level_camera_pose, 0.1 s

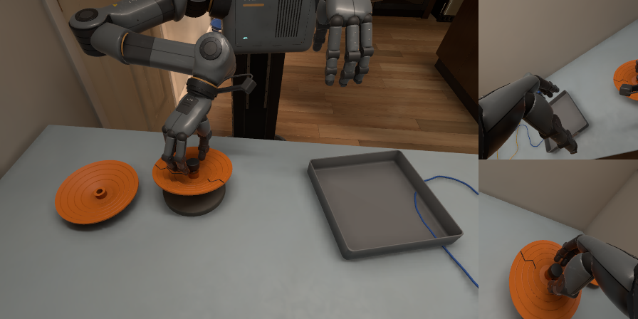R -98 437 407, -1 98 -21, -61 -17 -78, 41, tips 16 18 123, 26 75 125, 6 76 124, -13 40 66. L 157 242 471, 0 100 0, -9 0 100, 96, tips 17 13 122, 29 -106 123, 6 -107 125, -18 -107 121. Base. Camera 517, 0 73 69, 100 0 0
R475609352499598479439483422041t500500500i500500500m500500500r500500500 L539560368500600500491500600096t500500500i500500500m500500500r500500500 B500500500

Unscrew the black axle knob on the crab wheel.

R475609352499598479439483423041r500500499
